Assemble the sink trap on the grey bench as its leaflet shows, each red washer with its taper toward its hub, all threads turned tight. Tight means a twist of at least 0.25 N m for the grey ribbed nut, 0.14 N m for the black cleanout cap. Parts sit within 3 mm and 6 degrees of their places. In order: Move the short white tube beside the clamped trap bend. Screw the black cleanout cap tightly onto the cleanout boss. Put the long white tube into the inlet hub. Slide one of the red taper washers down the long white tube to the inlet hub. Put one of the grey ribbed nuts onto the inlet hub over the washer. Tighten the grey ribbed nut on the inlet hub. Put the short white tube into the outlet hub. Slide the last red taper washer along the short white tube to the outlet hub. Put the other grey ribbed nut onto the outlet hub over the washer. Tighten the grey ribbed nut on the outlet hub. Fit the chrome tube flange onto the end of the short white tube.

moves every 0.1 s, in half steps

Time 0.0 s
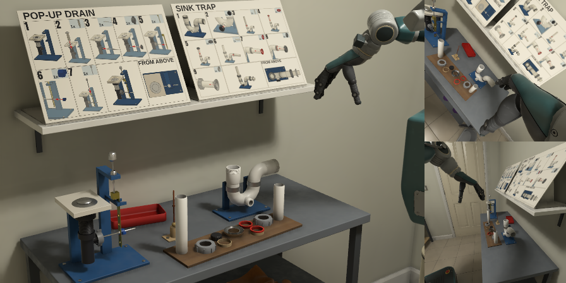C516 R588582652500600501419500559096t515488623i521606624m504606625r487607622l472604602e690546633

R499498496
B504502496
B513508486
B527516473
B540524460
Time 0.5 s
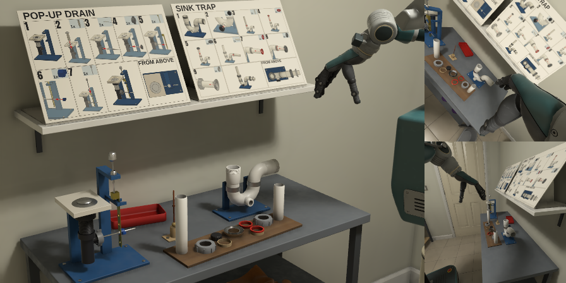C516 R588581654499600501422499563096t515488623i521606624m504606625r487607622l472604602e688545632

B549529452
B553530447
B552529448
R504500501 B547526452
B538522462
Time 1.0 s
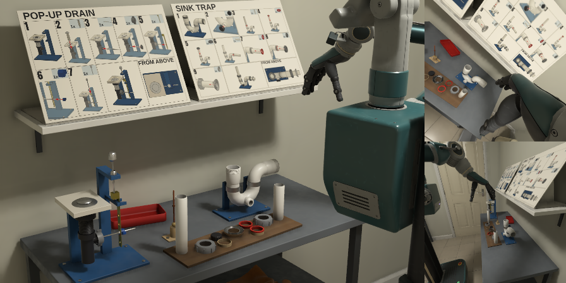C516 R580582665500600500434500575096t515488623i521606624m504606625r487607622l472604602e677546625

B526515474
B512507488
hold
hold
hold
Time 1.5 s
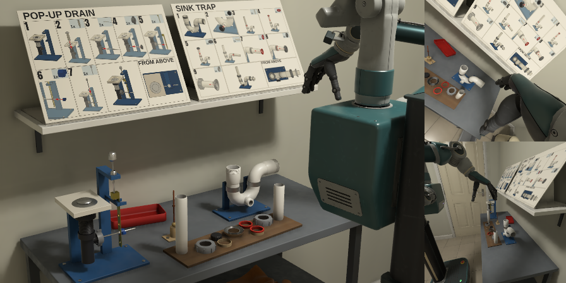C516 R580581667500600501437499577096t515488623i521606624m504606625r487607622l472604602e674547623

hold
hold
hold
hold
hold
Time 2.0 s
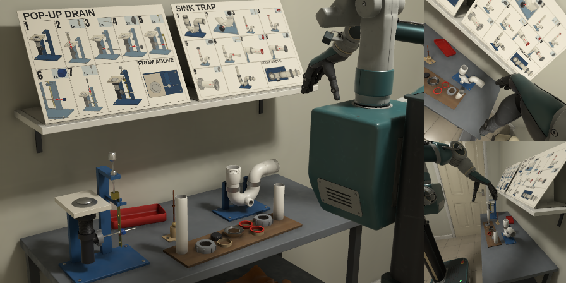C516 R580582667500600500437500577096t515488623i521606624m504606625r487607622l472604602e673546623

R499496496
R499486496e502492502
R499470496e502476502
R499454496e502460502
R499444496e500454500
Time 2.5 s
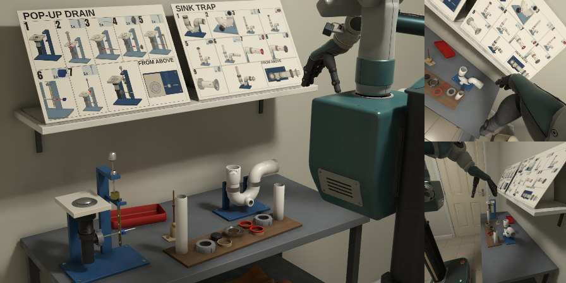C516 R580575667500600500437500577096t515488623i521606624m504606625r487607622l472604602e673541623

R498440498e500452500
R500446498e500456500
R499452496e502460502
R499452496e502460502
R499452496e502460502
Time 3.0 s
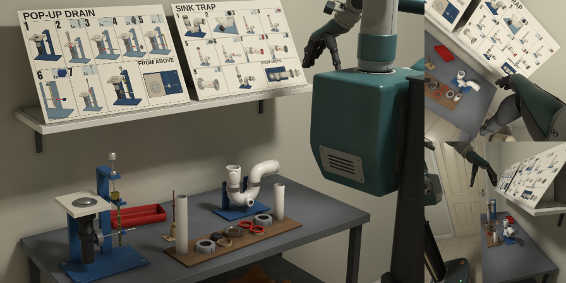C516 R579563667500600500437500577096t515488623i521606624m504606625r487607622l472604602e673528623

R499456496e502462502
R499468496e505470505
R499484496
hold
hold
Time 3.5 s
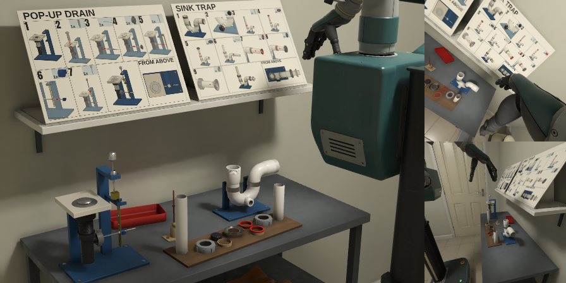C516 R579557667500600500437500577096t515488623i521606624m504606625r487607622l472604602e673521623

hold
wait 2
Rm500499500
Ri498500500m500488501r500494501l500499500
Ri496500500m500457488r500467498l502482507
Ri495500500m502442464r502438474l505451500
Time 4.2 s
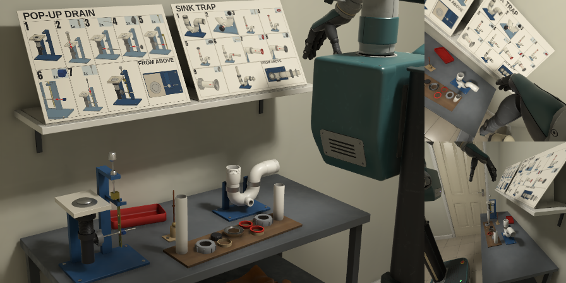C516 R579556667500600500437500577094t515488623i519606624m504589625r487596623l472600604e673521623

Rm502456455r502445453l507438474
Ri498500500m502480465r503469452l505456455
Rr501493472l503484459
Rm500498493r500499491l500499480
Rm500500496r500500498
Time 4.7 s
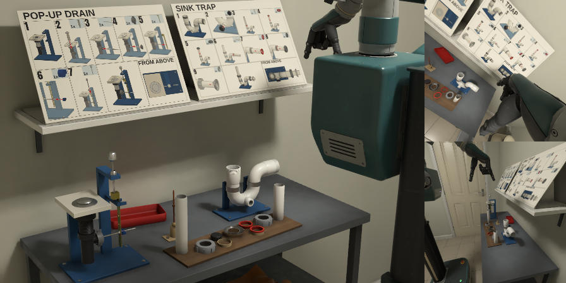C516 R579556667500600500437500577072t515488623i516605624m506543577r490539570l478538562e673521623

R498510498498500502500t500505501i500495501r500501496l500501498
R494534501497502505500t500510501i500490501
R491568506494504509500t500512501i500489501
R488604511489506516500t500513500i500488500
R485628515486508521500t500512500i500487500e518618529
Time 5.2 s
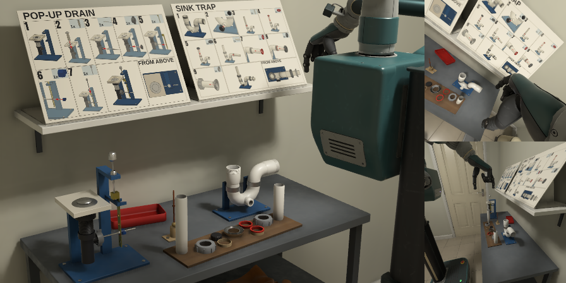C516 R578566668495600497438499579055t515499624i516594625m506544575r490540566l478539560e675530627

R482640514486508521500t500513500i500487500e514594518
R480642512486506521500t500505500i500496500l501500499e508562509
R478640511486506523500t500510500i500492500m500500498r500500498l501500498
R478642514486508523500t500503500i500497500m500500499r501500500l501500500
R483642516486510521500t500503500
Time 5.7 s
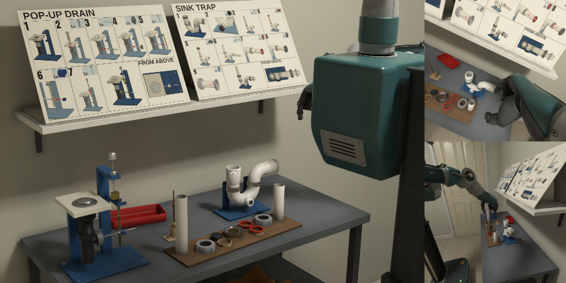C516 R573605673474595484444499583031t515515624i516578625m506544573r490540565l479539559e676550631

R485644515486510521500t500503500i500495500
R485644517486510523500t499500500i499500500m500500501r499500500
R485640515486508521500t499500500r499500500
R487630515487508519500t500499500
R488608513491508516500i500501500
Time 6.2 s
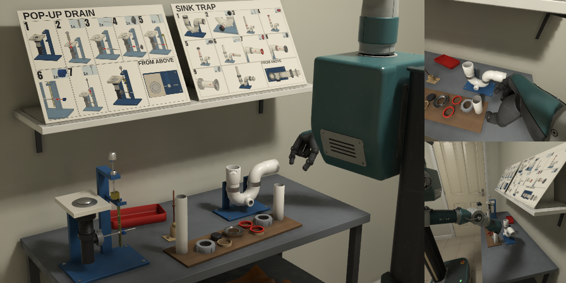C516 R568637676457587475449500586030t515516624i515578625m506544574r490540566l479539560e672577631

R492578510494506511500
R495546505497504507500
R498518500
hold
R500498498500500500500
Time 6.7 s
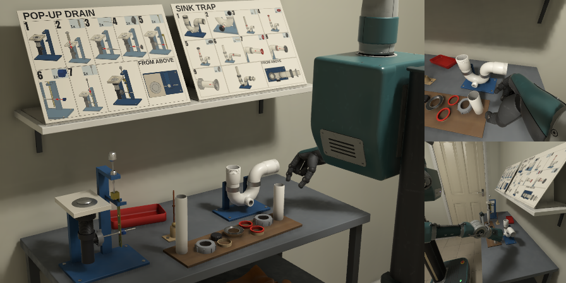C516 R566652678450582473452500588031t515515624i515578625m506544574r490540566l479539560e669586630

hold
hold
hold
hold
R499496494
R498496492
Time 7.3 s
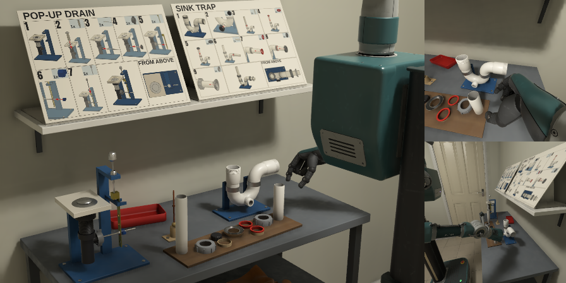C516 R566652678450582472452500588031t515515624i515578625m506544574r490540566l479539560e669586630

hold
hold
hold
R484510489
R468524482
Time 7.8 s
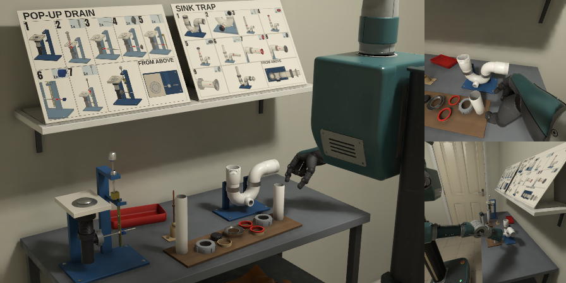C516 R566652678450582472452500588031t515515624i515578625m506544574r490540566l479539560e669587630

R455528476500498502500
R455524476
R458514476
R469508478
R481500485
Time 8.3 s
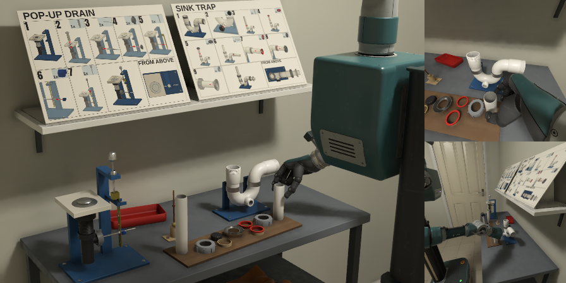C516 R555658672450582472451500587031t515515624i515578625m506544574r490540566l479539560e663598628

hold
hold
Rt500503500i500497500
Rt500505500i500495500
Rt500505500
Rt500505500i500495500
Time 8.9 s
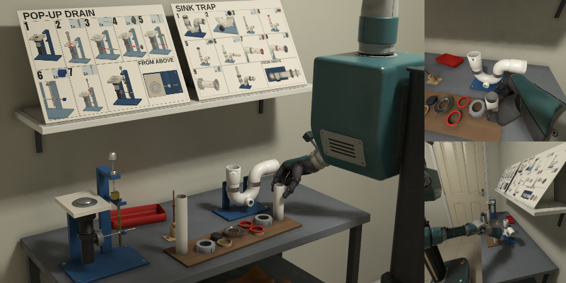C516 R554658672450582472451500587025t515519624i515574625m506544574r490540566l479539560e662599628

Rt500504500i500495500
Rt500504500
Rt500504500i500495500
Rt500504500i500495500
Rt500505500i500495500
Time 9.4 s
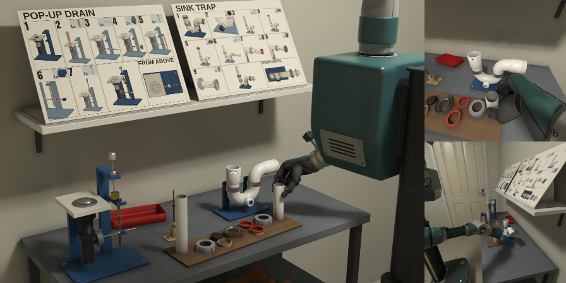C516 R554658672450582472451500587017t515524625i515568626m506544574r490540566l479539560e662599628

Rt500504499i500497499
Rt501509498i501491498m500500498r500500498l500500498
Rt501515496i502485496m500500497r500500497
Rt501515496i502485496m500500497l501500497
R499500496t501517495i502484495m500500497r500500497
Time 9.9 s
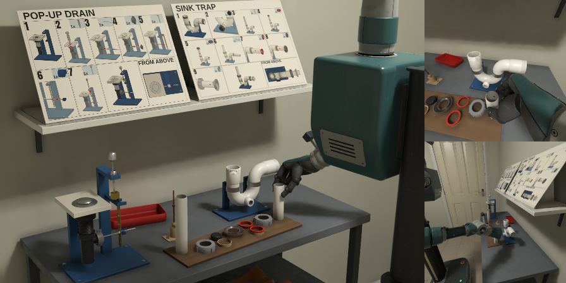C516 R554658672450582472451500587015t515526624i515567625m506544571r490540563l479539557e662599628

Rt501516496m500500497r500500497l501500497
Rm500500497
Rm500500497r500500497l500500498
Rm500500497l500500498
hold
Rm500500497r500501497l500501498
hold
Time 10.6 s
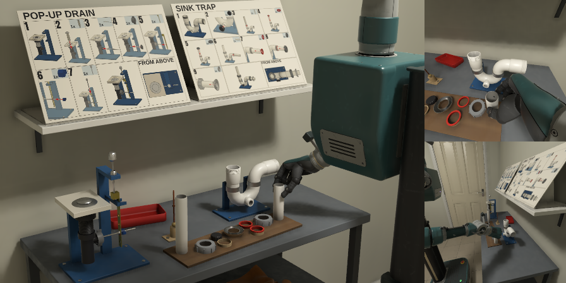C516 R554658672450582472451500587015t515526624i515567625m506544566r490540559l479540553e662599628

hold
Rm500501498r500501499l500501499
hold
R500500498
Rr499502499l500501499
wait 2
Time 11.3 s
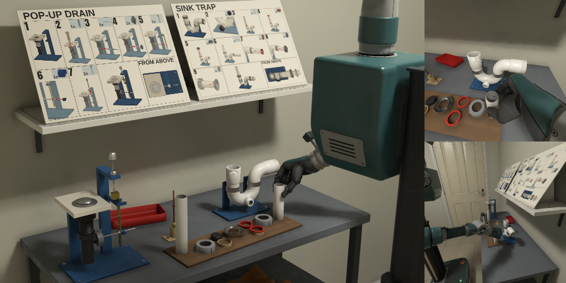C516 R554658672450582472451500587015t515526624i515567625m506545563r490543556l478542551e662599628

R499480496t501514497i502487497
R500460498t501512497i502489497
R502440502t501511498i501490498
R508438509t501510498i501490498
R520458529i501491498
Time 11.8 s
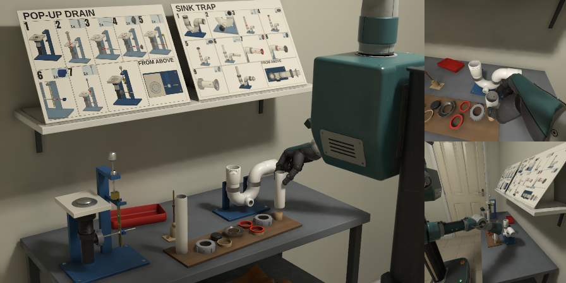C516 R556647674450582472451500587016t515526625i515568626m506545563r490543556l478542551e665594629

R534490550t500509498
R549516572i501491498
R555526581i501492498
R546536566t501508498m500500501l501499501
R529544541r500500501
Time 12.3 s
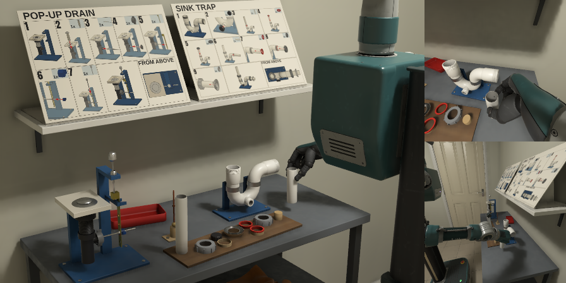C516 R567653691449581472451500587016t515526624i515568625m506545563r490543556l478542551e665590632

R514544518
R505538505
R502522498
R499508496
hold
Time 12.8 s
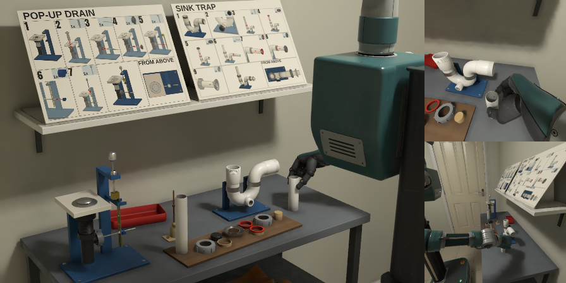C516 R568659693449582472451500587016t515526624i515568625m506545564r490543557l478541552e662595631

hold
hold
R497502496
R499506496
R499508496
R499510496
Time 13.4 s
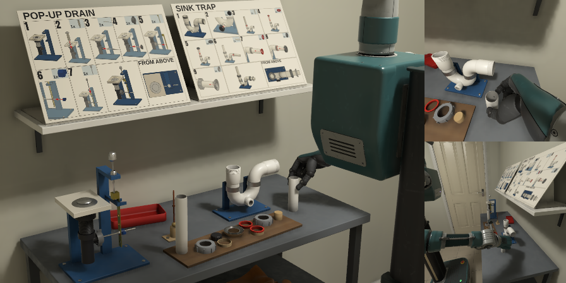C516 R568660693449582472451499587016t516525624i516567625m506545564r490543557l478541552e662596631

R500498498
R499496496
hold
hold
hold
hold
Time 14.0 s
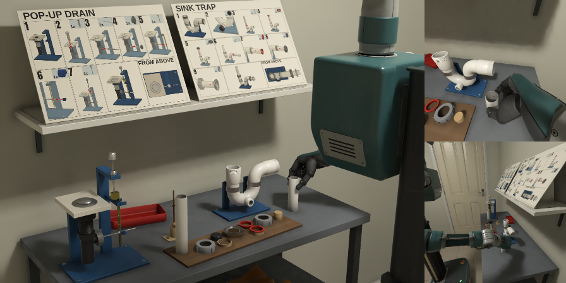C516 R568660693449582472451500587016t516525624i515567625m506545564r490543557l478541552e662596631

Rt500506499i500495499
Rt500502500i500498500
Rt500499500i500501500
Rt500499500
Rt500498500i500502500
Rt500498500i500502500
Rt500494500i500506500m500500502r500499501l500499501
Rt500494500i500507500m500499505r500498503l500499504
Rt500495500m500499507r500498504l500499503
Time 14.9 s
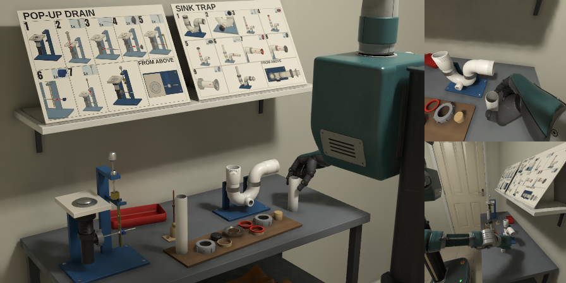C516 R568660693450582472451500587027t515518625i515575625m506544567r490541559l478540554e662596631

Ri500503500m500499507r500499507l501498503
Rm500500505l501498503
Rm500500503r500500504l501499503
Rm500500502r500500502
Rl500500501
Rl500500501
hold
R504498499l500501501
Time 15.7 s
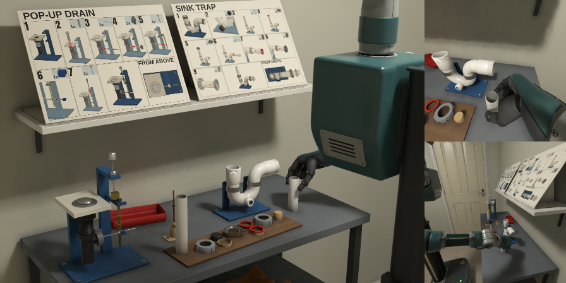C516 R568660693450582472451500587029t515516625i515577625m506543574r490540566l478538559e662596631

R520492508
R538484517t500503500i500497500
R540466517500498498500t500505499i500496499l501500500
R528450507500496498500t500502500i500498500
R493426483502492500500t500504499i500496499
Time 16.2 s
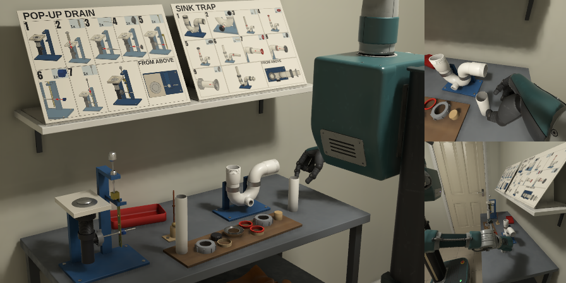C516 R575654696450582471450500587024t515520624i515574625m506543574r490540566l479539559e665591631

R458416455502488500500t500509499i501491499m500500497r500500497l500500498
R427424431502486498500t500499500i500501500m500500501r500500501l500500501
R410446416502484498500m500500501r500500501l500500501
R400478408504480497500i499505501
R398500406504472497500
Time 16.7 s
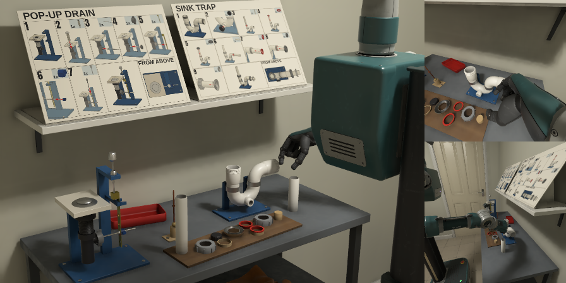C516 R558639680456583467439499580024t515520624i515574625m506543574r490540566l479539560e665587634

R400520406505462497500
R400530408507452496500
R400540410507448495500
R400546410507448495500
R405554411507448495500
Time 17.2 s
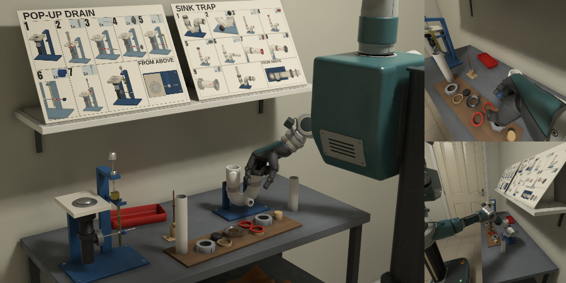C516 R534648657475587457413499550025t515519624i515574625m506543574r490540566l479539560e644603637

R407556412507448495500
R415554421507452495500
R425550429507458496500
R447538447505470497500
R466526464504480497500
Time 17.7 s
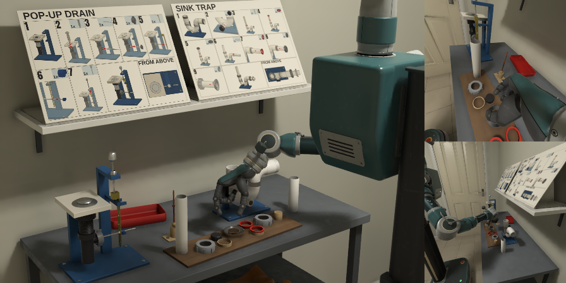C516 R514661639496590456401502513025t515519624i515574625m506543574r490540566l479539560e619613637

R484512483
hold
hold
hold
hold
R486512501502506502500e492502500
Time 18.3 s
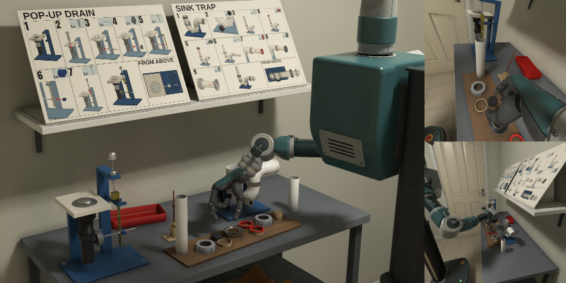C516 R512663637499590457400503509025t515519624i515574625m506543574r490540566l479539560e616613636

R472526502503512504500e482508493
R468534502503512504500
R478536500501508504500
R487536498500504502500
R496534499
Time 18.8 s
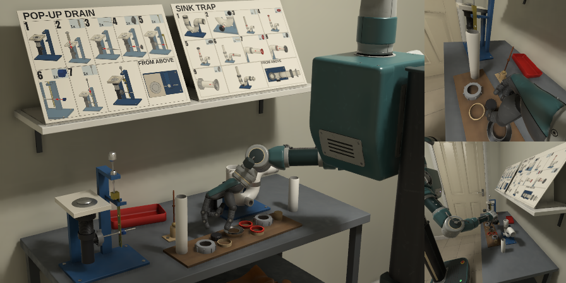C516 R506671638493591458401500516025t515519624i515574625m506543574r490540566l479539560e612616634

R500530498
R502528498
R502518498
hold
R500500498t499500500
Rt499503500i500497500
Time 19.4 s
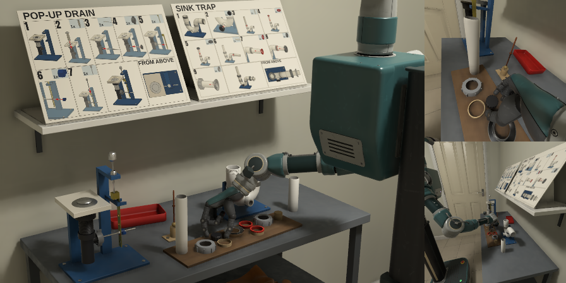C516 R506677638493591458401500516025t516519624i515574625m506543574r490540566l479539560e611618632

R500500498t499505500i500495500
Ri500495500
Rt500504500i500494500
Rt500503500i500494500
Rt500504500i500494500
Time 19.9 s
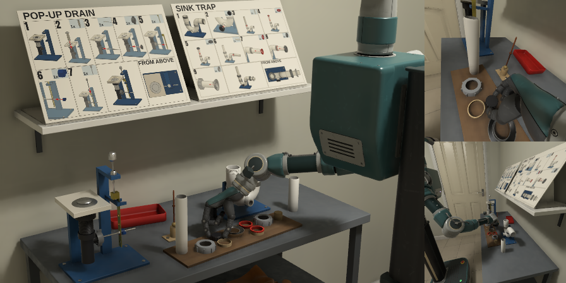C516 R506677638493591458401500516017t515524624i515569626m506543574r490540566l479539560e611618632

Rt500503500i501495499r500500499
Rt500508498i501490497m500500497r500500497l500500498
Rt501512497i502488496l501500497
Rt500507498i500493498m500500497r500500497
Rt500506499i500496499m500500497r500500497l501501497
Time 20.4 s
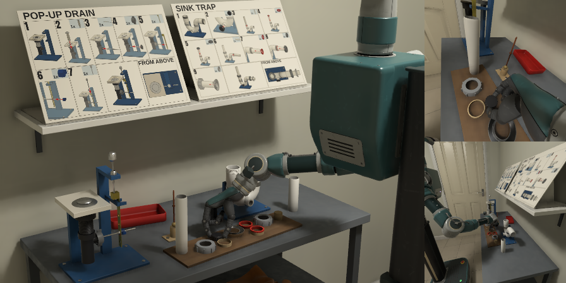C516 R506677638493591458401500516015t515524624i516566625m506543572r490540564l479539557e611618632

Rm500500497r500500497
Rm500500497r500500497l500500498
Rm500500497l500500498
hold
Rm500501498r500501499l500501499
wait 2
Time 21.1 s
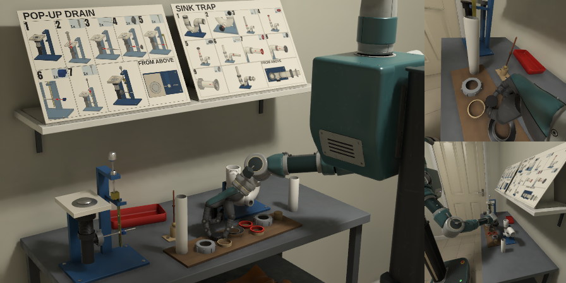C516 R506677638493591458401500516016t515524624i515567625m506544566r490541559l478540553e611618632

R500478498t500504499i501496499r500501499
R502456500502500500500t500503499r500501500
R509440506512494500500i500497499m500500501l500500501
R519442513524486499500m500499502r500500501
R524454518543474500500
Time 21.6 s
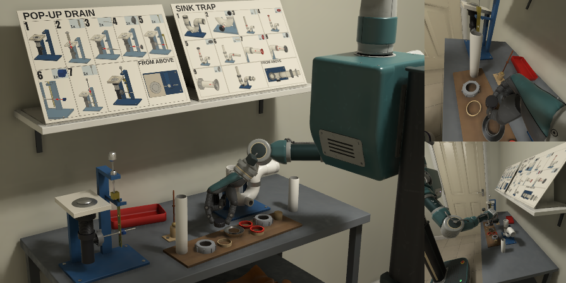C516 R509666641496595469401499510017t515524624i515568625m507544567r490542559l478541554e614614636

R528474519555466497500
R530488518561462498500i501496500
R533494520563462498500
R533496520563462498500r500500501
R535496522563464498500t500504500
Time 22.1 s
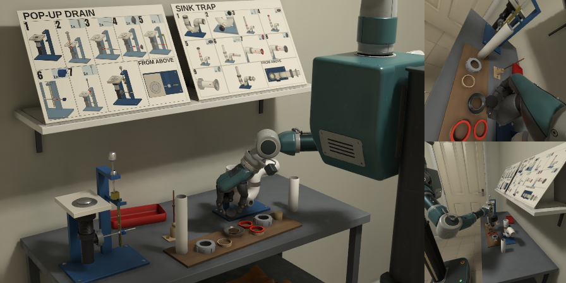C516 R516663648500599516402503481016t515524624i515568626m507543568r490541560l478541554e621608640

R535498522563464498500
R537500521561462498500
R535500522561462498500
R535500524563464498500
R537502523563464498500
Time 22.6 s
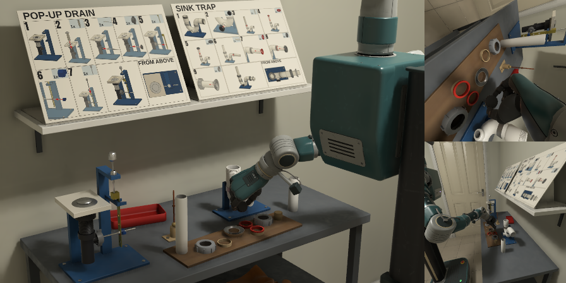C516 R525662656489576564413523457016t515524624i515568626m507543568r490541560l478541554e630605641

R542502528563464498500
R554500544558464497500
R564498557553468498500
R557496550538478498500
R539498531524486499500
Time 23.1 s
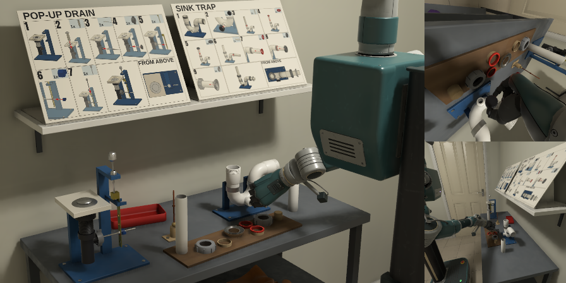C516 R539661669468540586428548451016t515524624i515568626m507543568r490541560l478541554e645600639

R517498513512492500500
hold
hold
hold
R491524508500498500500t501505499i500494499
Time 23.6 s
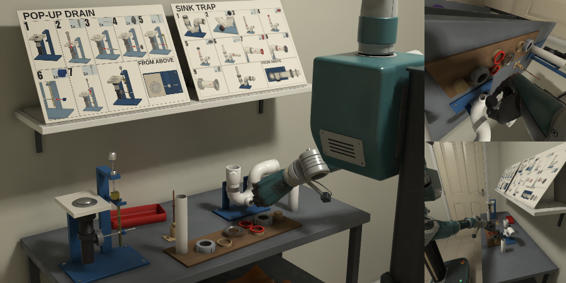C516 R540661670466537587429550451016t515524624i515568626m507543568r490541560l478541554e647599639

R482546520t501506499m500501499r500500499
R477550527500496498500t501508498i501492498l501500499
R478536525i501492498m500501498r500501498
R489518515t501508498
Rt501507499
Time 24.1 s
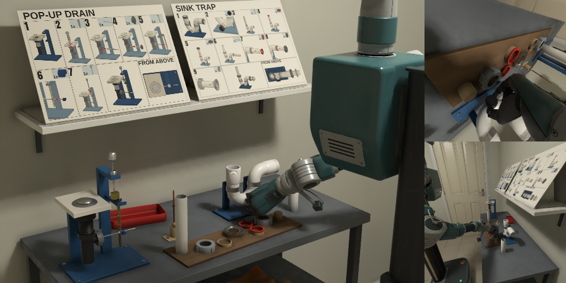C516 R535670676464537586430551449016t516525624i515567625m507545566r490542559l479541553e641603639

hold
Rt500507499
hold
R498498500
R495498503
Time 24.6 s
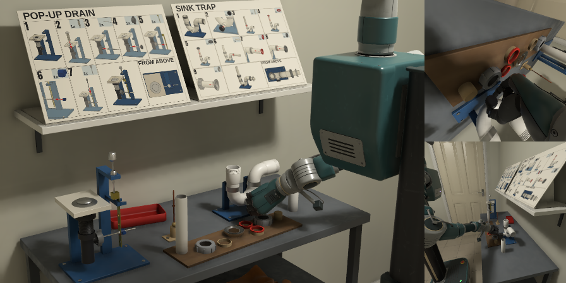C516 R535670676464537586430551449016t515525624i515567625m507545565r490542559l479541553e641603639

R493498505
R493498505
R495498505
R495498503
R496500503
